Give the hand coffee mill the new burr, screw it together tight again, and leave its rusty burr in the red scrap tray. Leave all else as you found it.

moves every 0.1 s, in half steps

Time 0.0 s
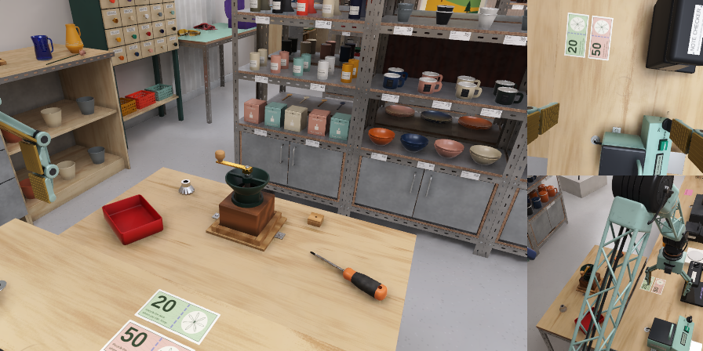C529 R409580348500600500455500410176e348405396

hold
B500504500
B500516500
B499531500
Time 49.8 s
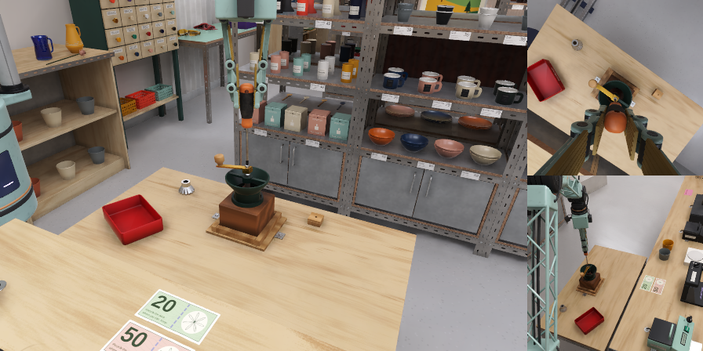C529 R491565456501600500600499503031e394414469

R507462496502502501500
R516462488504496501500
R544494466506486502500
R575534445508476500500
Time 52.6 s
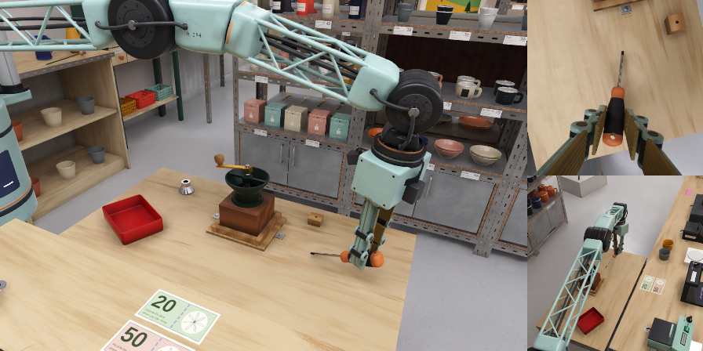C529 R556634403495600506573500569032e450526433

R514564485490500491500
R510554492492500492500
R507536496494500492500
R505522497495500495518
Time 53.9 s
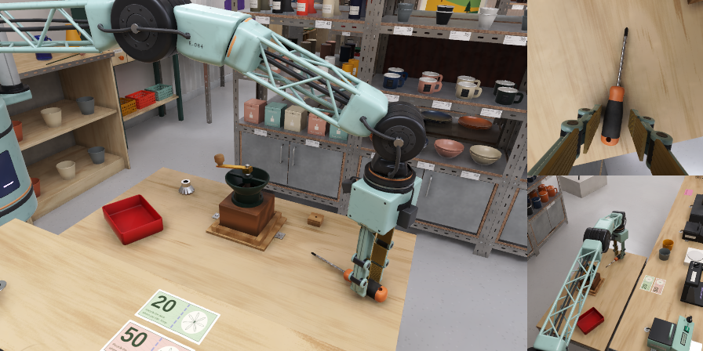C529 R558646401500600500573500568050e450525434

R482436514500524500500
R471430523501536502500
R460430535501548502500
R449440542501560502500
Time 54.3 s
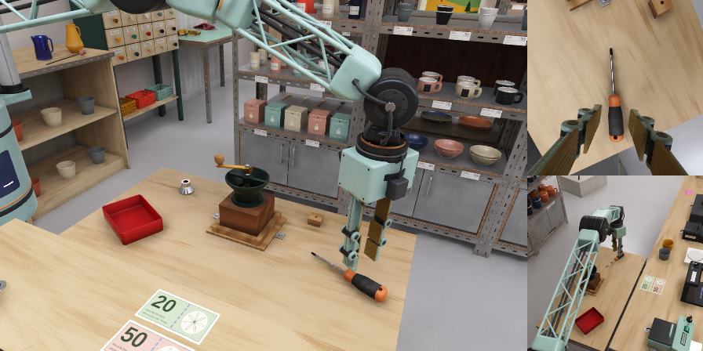C529 R552632406501600500588499547050e447502437

R439448550501568502500
R438452552503572503500
R438460552503576503500
R440464548503576503500
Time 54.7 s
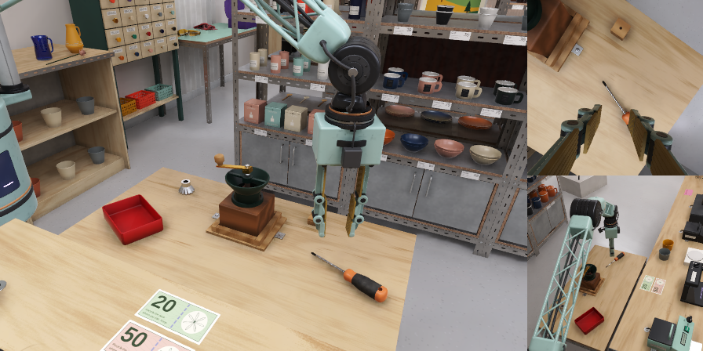C529 R540623416502600501600498501050e439476443

R441466549505576503500
R444468547505578505500
R444470547505578505500
R446468548503576503500
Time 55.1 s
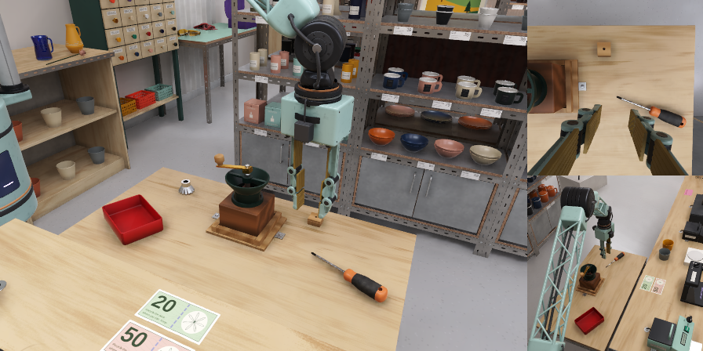C529 R526615427503600501579498438050e431459449

R444468547503576503500
R444468547503574503500
R444470545503572503500
R444468547503570503500
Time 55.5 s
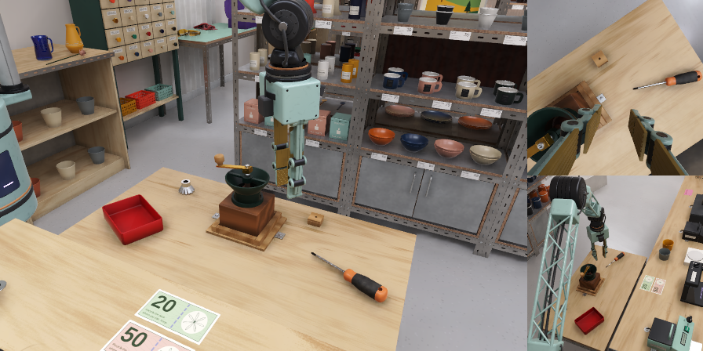C529 R515609436505600501539499408050e423445455

R441466549501570502500
R436466553501568502500
R433464559501564502500
R436486555501558502500
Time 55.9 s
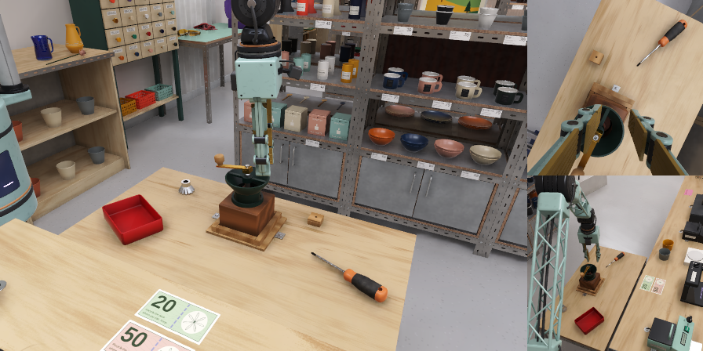C529 R499600449507600498480500402050e413431464

R439516550501548502500
R460536533503530505500
R486536513503512505500
R499528502
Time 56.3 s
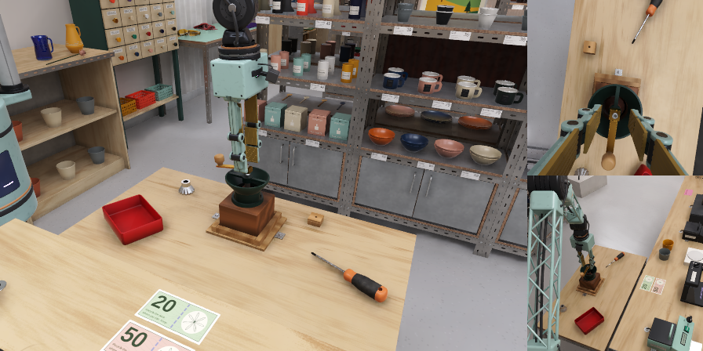C529 R490604457506600497457500410050e412429468

R500518500501498502460
R500508500500498500460
R502504499500500500460
R500500500500500500460
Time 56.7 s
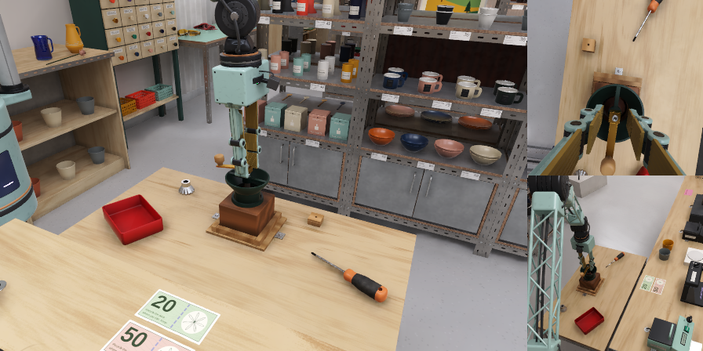C529 R491608457505600498457500410044e413431468

R500498500500500500463
hold
hold
hold
hold
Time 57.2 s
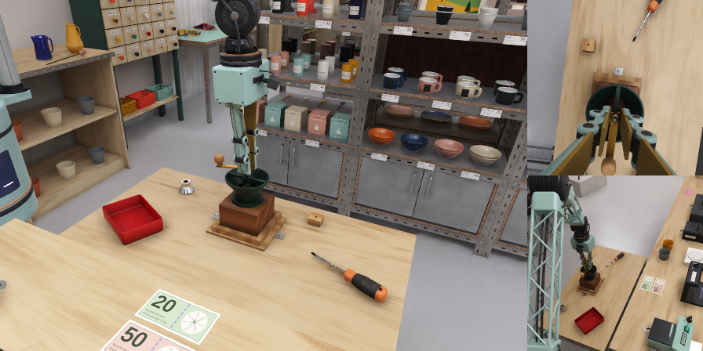C529 R491608457505600498457500410018e413431468

R500490500
R500476500
R500476500
R500490500
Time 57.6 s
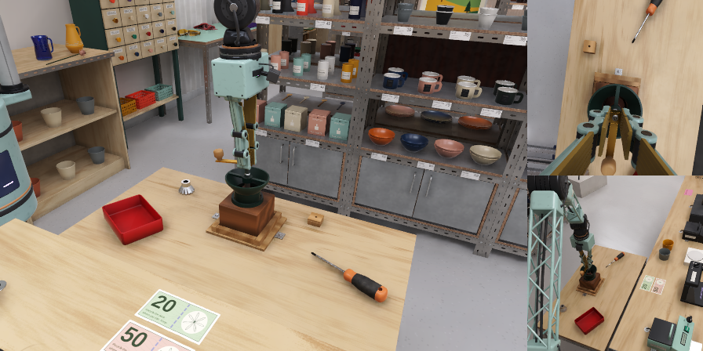C529 R490604457505600497457500410018e411429468

hold
hold
R496480493500502500500
R488466482502506501500
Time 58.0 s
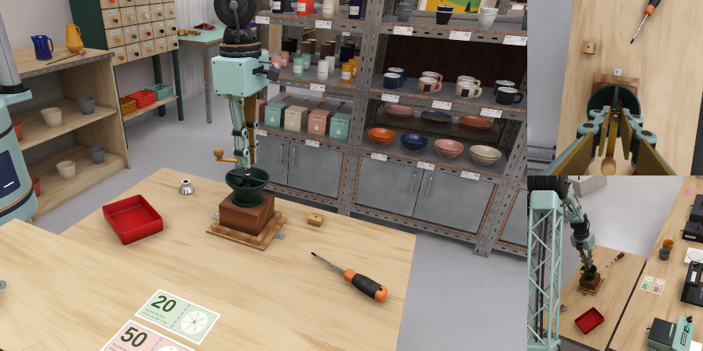C529 R490602456505600497456500410018e410428468

R469474452501514502500
R455504422501520502500
R446530407503528505500
R442544406503532505500
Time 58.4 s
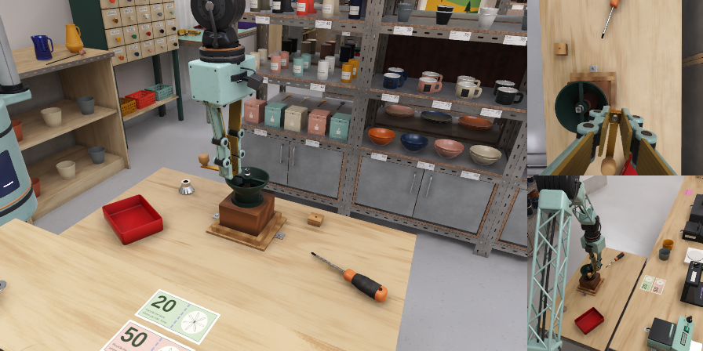C529 R480603439503600499441501419018e406426458

R446558409501534504500
R449566414499534504500
R452576423499530504500
R461588436499526504500
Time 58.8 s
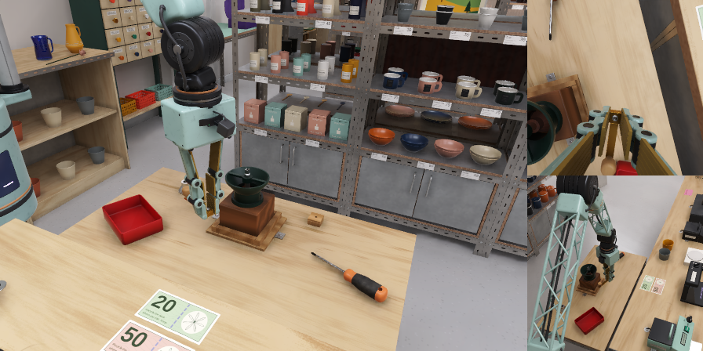C529 R469619421501600501423501436018e409433443

R476604458497518503500
R488614482498510501500
R499608498
R501592502
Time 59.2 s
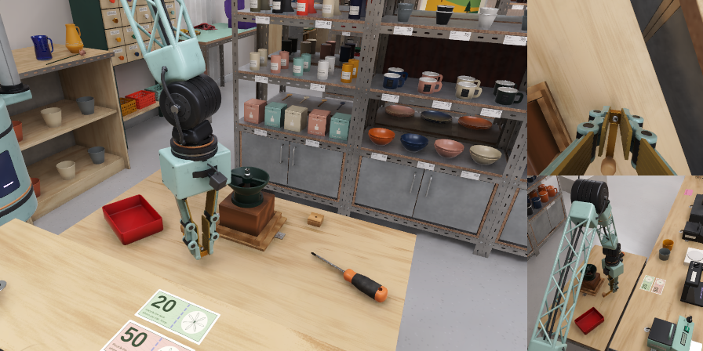C529 R466643417499600501419500442018e420449434

R501560502
R499530502
R499512502
R502510501500500500515
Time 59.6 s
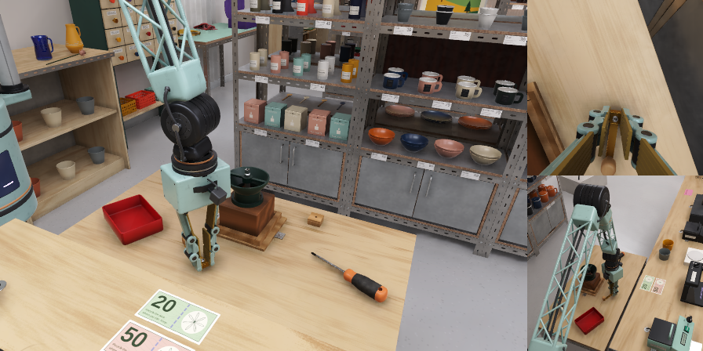C529 R466650417500600500419500441018e424456433

R500506500
hold
hold
hold
hold
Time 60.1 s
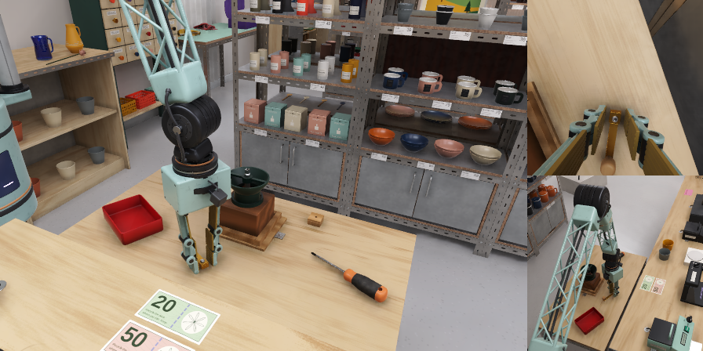C529 R466650417500600500419500441034e425456433

hold
hold
R498494499495500497500
R498490501489500493500
R495486503486500490500
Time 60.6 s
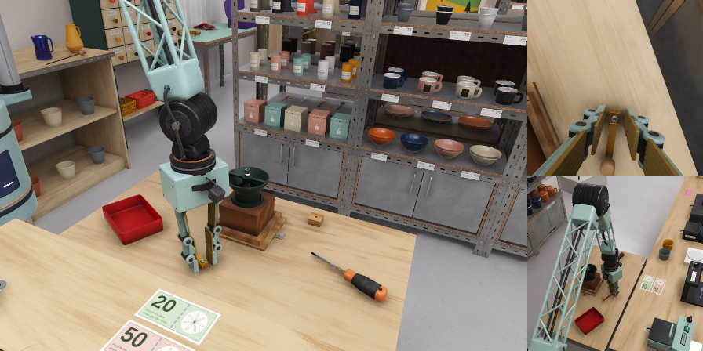C529 R466649417502600497419500441034e424454435

R497488503488500491500
R498492506
R501496502
hold
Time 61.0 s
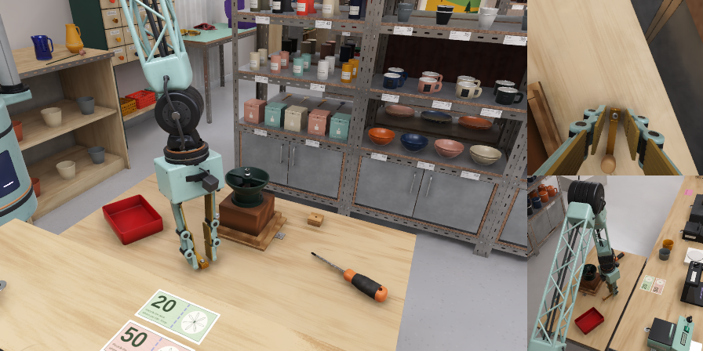C529 R466647418507599491419500441034e423452438

R500500500500500500466
hold
hold
hold
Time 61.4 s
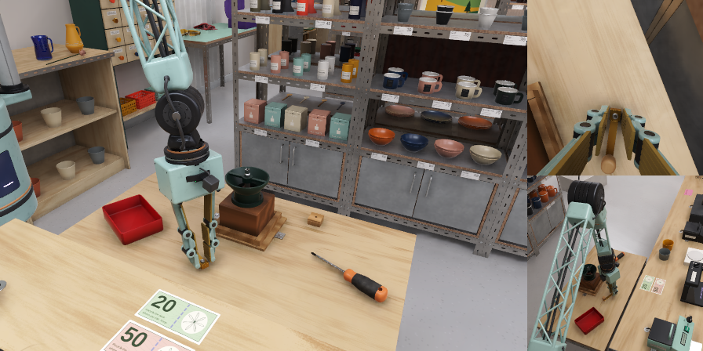C529 R466647418507599491419501441018e423452438

hold
hold
hold
hold
R499490502
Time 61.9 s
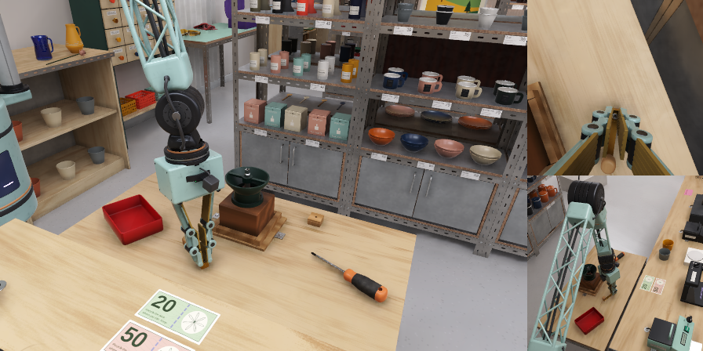C529 R466647418507599491419501441009e423452438

R501476502
R522460502499496502500
R553452502501492502500
R588462505503490505500
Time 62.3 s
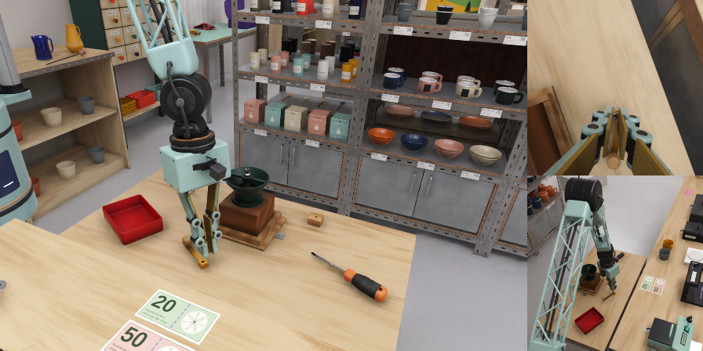C529 R471639418507599492421500439009e421447440

R612480505501486502500
R624496508502482501500
R624498515502480499500
R621498528503476497500
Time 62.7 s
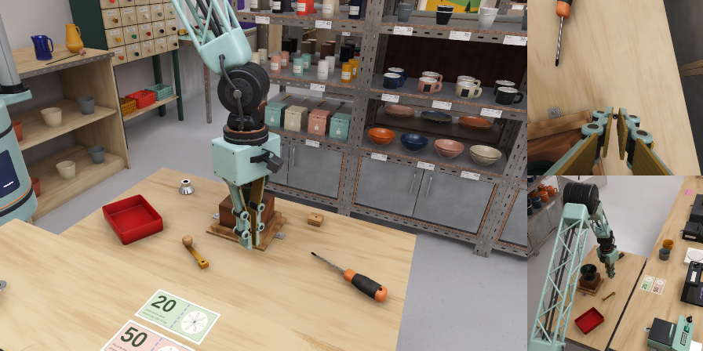C529 R497636420503600495429498430009e428456444

R614502547504474499500
R602502567502476499500
R591500584502476499500
R576500597502478499500
